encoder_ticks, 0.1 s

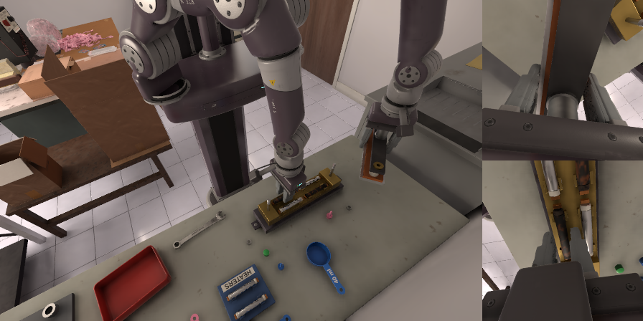R joints -30 41 36 90 0 13 -60, 373 -9 882, 0 0 -100, 100 0 0, 22. L joints 12 28 32 98 -1 22 116, 416 267 966, 0 1 -100, -80 -60 0, 56. Torso joints 818. Base. Camera 632 -238 1436, -60 25 -76, 48 87 -9
1707,2511,2461,3075,2047,2193,1365,22,2186,2367,2416,3163,2036,2295,3367,56,818,0,0,2048

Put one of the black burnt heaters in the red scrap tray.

1707,2524,2465,3067,2043,2183,1369,22,2185,2360,2414,3169,2037,2298,3367,45,818,0,0,2048
